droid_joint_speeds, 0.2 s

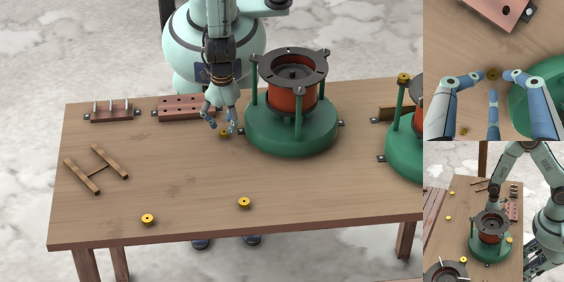R joints 1 25 130 1 17 -91, 343 -6 47, -1 0 -100, 1 100 0, 39, tips 0 -28 147, 24 14 147, -23 13 147. Torso joints 278. Base. Camera 1838 -93 1289, -75 2 -66, 8 100 -5

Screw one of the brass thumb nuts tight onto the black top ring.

[0.01, 0.22, -0.03, 0.01, -0.18, -0.02, 0.69, 0.000, -0.014, 0.000, 0.009, 0.004, -0.001, -0.014, 0.009, 0.000, 0.000, 0.000, 0.000, 0.00]
